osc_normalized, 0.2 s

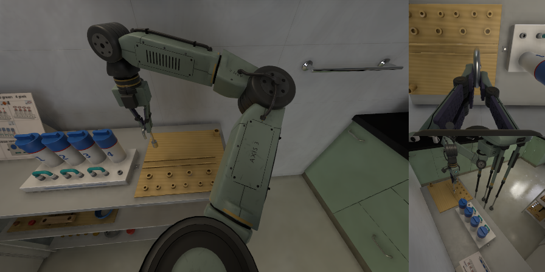R 620 166 235, -1 -1 -100, 0 100 -1, 7. Base. Head -5 45. Camera 237 -7 548, 71 -6 -71, -9 -100 0

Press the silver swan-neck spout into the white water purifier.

[-0.128, 0.258, 0.004, 0.005, 0.010, -0.001, 1.00, 0.000, 0.000, 0.000, 0.000, 0.000]
